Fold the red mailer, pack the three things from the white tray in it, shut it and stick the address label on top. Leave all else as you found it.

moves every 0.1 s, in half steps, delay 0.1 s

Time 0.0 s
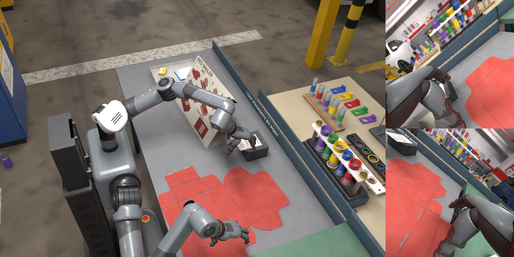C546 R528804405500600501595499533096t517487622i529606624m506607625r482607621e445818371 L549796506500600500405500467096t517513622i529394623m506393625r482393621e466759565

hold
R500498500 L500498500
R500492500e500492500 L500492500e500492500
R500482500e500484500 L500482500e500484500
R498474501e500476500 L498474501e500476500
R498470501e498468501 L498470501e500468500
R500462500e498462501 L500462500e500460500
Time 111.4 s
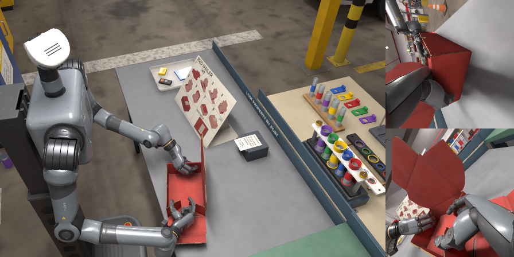C546 R485820454479513597597512520041t525506624i527581625m506544574r487541565e389780403 L493828506577563513494486599004t516456622i525435623m506437622r486438620e376781552

L504512491m500505498r500497501
L504518491r500502499
L502524492r500505499
L502530492r500503499e500498500
L503536494i499513496r500500501e502498499
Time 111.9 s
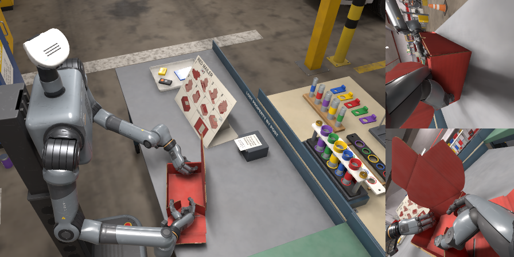C546 R485820453479513597597512520040t525506624i527582625m506544574r487541565e389780403 L493828506577563513494486599004t516456622i525436623m506437622r486438620e376781552

L503542494t507466480m500505499r500496501
L504546495
L504546495
Lr500502499
Lr500504499
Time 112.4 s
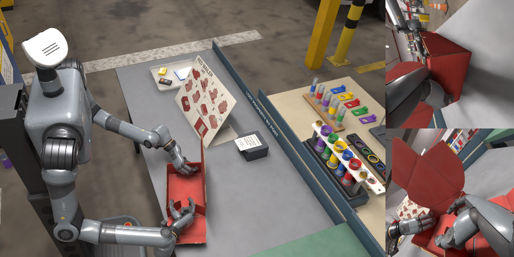C546 R484820453479513597597512520040t525507624i527583625m506544574r487541565e389779403 L493828506576563513494487599003t514457622i525437622m506438622r486434621e376781551

hold
hold
R507522492500502500500 L504544495t508468482i499510497m500504499r500497501
R507520492501502497500 Lt506474487i500506498m500501499r500496501
R508518493501500497500 L503542494t505480491i500503499m500499500
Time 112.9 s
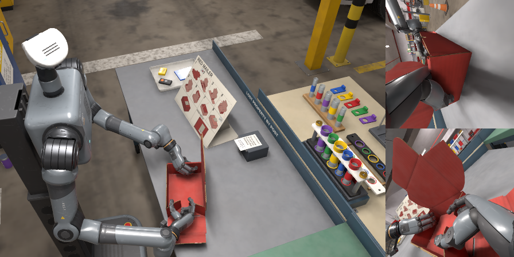C546 R484820453479513597598510519040t526507624i527583625m506544574r487541565e389780404 L493828506576563513494487599004t514457622i525437622m506438622r486435621e376781551

R508516493500500496500 Lt505483493i500501500m500499501r500499500
R506514494501502493500 L505540493t505485494i500499500m500498501r500501500
R504514495502502495500 L506534494t505486495i500498501
Lt505487496i500498501m500498501
Lt505488496i500498501r500499500
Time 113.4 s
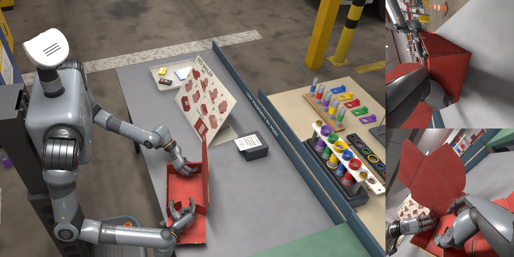C546 R485820453480514597598507519041t527507624i527585625m506544574r487541565e389780404 L493829505575565513495487599009t513460623i525434623m506435623r486435621e376781551

Rt490498500 Lt505488496i500498500
Lm500499500
R505516497 L503532498t504488496
Lr500501500
Lt504489496
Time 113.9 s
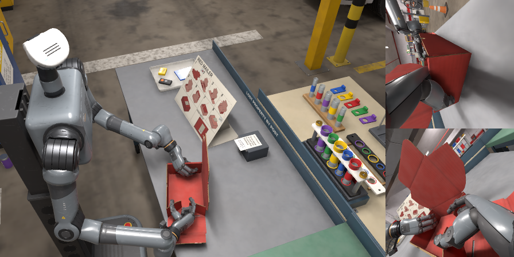C546 R485820453480514597598507519041t527507624i527585625m506544574r487541565e389780404 L493829505575565512495487599011t514461623i525433623m506434624r486434621e377781552

Li500499500
Lt504489497r500499500
L504532500r500499500
hold
hold
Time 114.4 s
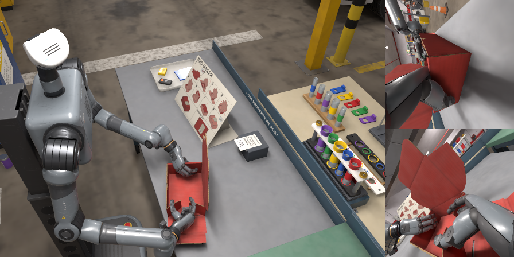C546 R485820453480514597598507519041t527507624i527585625m506544574r487541565e389780404 L493829505575565512496487599012t514462623i525432623m506434624r486434621e377781552

Lr500501500
hold
hold
L504536500
L504540500t503493497m500499500r500499500
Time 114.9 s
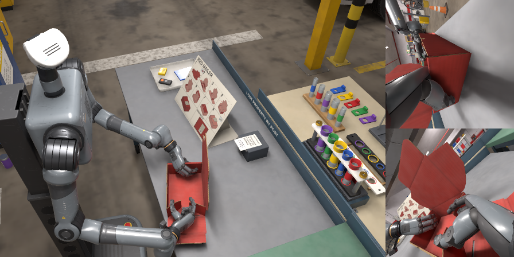C546 R485820453480514597598507519041t527507624i527585625m506544574r487541565e389780404 L493830505575565512495487599012t514462624i525432623m506434624r486435621e377781552

L504542500t503504500i500499501m500498501r500497500
L503544501t503512500m500497501r500496500
L502534503t502513500i500499501r500496500
L500520512t501511499
L500510512t500508499
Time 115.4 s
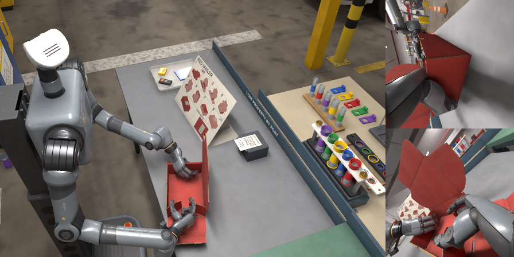C546 R485820453480513597598506519040t527507624i527584625m506544574r487541565e389780404 L493831504574566512496486599028t517475624i526430624m506431625r485431621e377781551

L498502513500502491500t500502500
R501516497 L497494511t500499500
L498490508499502494500t500502501i500496500m500495500r500496500
L499490503497502502500t500508500i501490500m500490500r499490500
R501508493t491515499i499485499r500499501 L500494496497502511500t500514500i501486500m500485500r499486500
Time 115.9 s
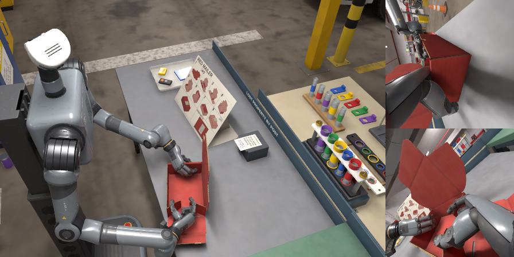C546 R485820453480514597598506520042t527506624i527584625m506544574r487541565e389780404 L492828506574566513495487599037t517480624i526426625m506426625r485426621e375781552

R504478470499506503500t492525498i498475497m500500498r500500499 L500498488497500515500t500516500i502484500m500484500r499485500
R508446445500510504500t494534494i497466493m500500497r500500497 L499500487496500518500t500512500r499488500
R503440425502498503500t499534490i497469489m500500497 L498498488497498520500e522502490
R492454413501484502500t501521493i499484493m500500497r500500497 L495498491498498522500r500497500e523502487
R492468413498476497500t498482504i502521506m500500504r500499504 L495500491497498523500m500499500
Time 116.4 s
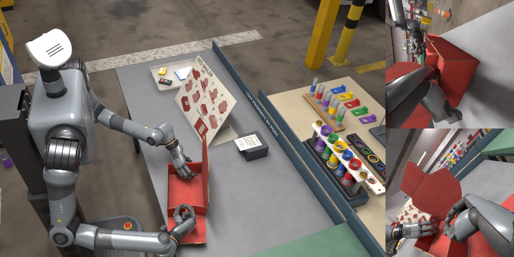C546 R485809438478514596597510521000t518540619i524550618m506544570r487541562e387777396 L491828503562578512496488599069t517496624i527411625m506411625r484410621e381781551

R497478426495474491500 L497502490497498520500
R500490459
L500502500499500503500
hold
Ri500501500
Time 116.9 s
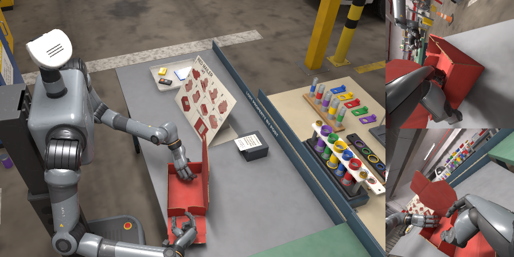C546 R485806428468517593595507532021t517520623i526571625m506544575r487540567e392774390 L490828502554583511497489599070t517497623i527411625m506410625r484410621e383781551

hold
hold
R504494486492490491500 L500496496500498512500
R508488473484482479500 L501494493498496522500
R511490471480480472500 L502496492498496524500
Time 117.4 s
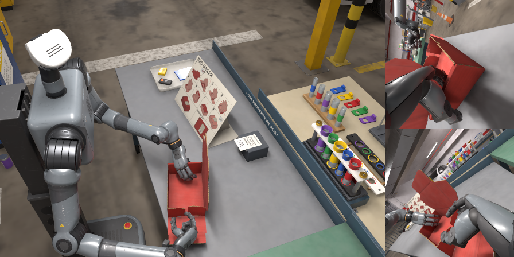C546 R485805425463525590593501537022t517520623i526572625m506544575r487540567e395773388 L490827501548587511496490599070t517497623i527411625m506410625r484410621e387780550

R512496477482482471500 L500500491498496524500
R512498480482482471500 L497500490498498522500
R512498480480482472500 L496502493497498520500
R510496481480482472500 L496508493497498515500
R510496481480482472500 L497518495498498513500e518494504
